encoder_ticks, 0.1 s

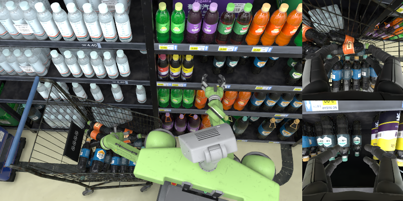R joints -36 -28 81 82 -5 -76 -50, 577 36 1190, 95 19 -26, -19 98 0, 59, tips 18 -38 147, 18 37 147, -18 37 147, -18 -37 147. L joints 80 -16 33 81 68 -113 64, 270 532 761, 52 -2 -85, 21 -97 15, 76, tips 18 46 146, 18 -45 146, -18 -46 147, -18 46 146. Torso joints 697. Base. Camera -250 86 2432, 43 17 -88, 27 -96 -5
1642,1731,2969,2985,1989,1187,1483,59,18,-38,147,18,37,147,-18,37,147,-18,-37,147,2961,1863,2426,2967,2825,761,2776,76,18,46,146,18,-45,146,-18,-46,147,-18,46,146,697,0,0,2048

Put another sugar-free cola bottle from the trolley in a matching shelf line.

1642,1731,2969,2985,1989,1187,1483,59,18,-38,147,18,37,147,-18,37,146,-18,-37,147,2955,1866,2425,2964,2813,759,2780,73,18,43,146,18,-43,146,-18,-43,147,-18,43,146,697,0,0,2048
